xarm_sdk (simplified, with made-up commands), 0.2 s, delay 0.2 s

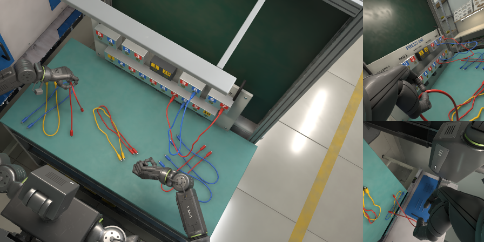R 387 -134 255, 53 75 -40, -82 58 0, 13, tips 14 21 90, 14 58 91, 5 36 63, -8 34 55, -18 33 50. L 501 259 279, 11 -39 -91, -80 51 -31, 0, tips 15 -30 91, 16 -43 92, 5 -38 53, -9 -36 47, -18 -35 43. Base. Camera 18 -312 1710, 38 8 -92, 49 -86 13
right.set_servo_cartesian([387.5, -133.9, 255.5, -180.0, 66.3, -125.2])
right.set_gripper_position(141)
right.move_thumb(13.9, 21.1, 90.4)
right.move_index(14.3, 57.8, 91.3)
right.move_middle(5.5, 36.2, 62.7)
right.move_ring(-8.1, 33.7, 55.3)
right.move_little(-17.6, 32.6, 50.1)
left.set_servo_cartesian([501.1, 258.8, 278.7, -161.1, -14.8, -127.2])
left.set_gripper_position(0)
left.move_thumb(14.6, -29.9, 90.7)
left.move_index(15.8, -43.5, 92.3)
left.move_middle(5.5, -37.8, 52.9)
left.move_ring(-8.6, -36.0, 46.9)
left.move_little(-18.1, -34.7, 42.9)
base.move(0.0, 0.0, 0.0)

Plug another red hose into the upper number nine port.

right.set_servo_cartesian([387.6, -134.2, 255.4, -180.0, 66.3, -125.2])
right.set_gripper_position(145)
right.move_thumb(14.0, 20.5, 90.1)
right.move_index(14.4, 58.0, 91.4)
right.move_middle(5.5, 36.4, 62.1)
right.move_ring(-8.2, 34.0, 55.3)
right.move_little(-17.4, 32.6, 50.1)
left.set_servo_cartesian([477.6, 149.0, 333.9, -149.2, -12.6, -144.4])
left.move_thumb(16.6, -46.6, 80.7)
left.move_index(19.8, -28.4, 80.3)
left.move_middle(5.5, -37.8, 52.8)
left.move_ring(-8.7, -36.2, 46.5)
left.move_little(-17.8, -35.0, 42.6)
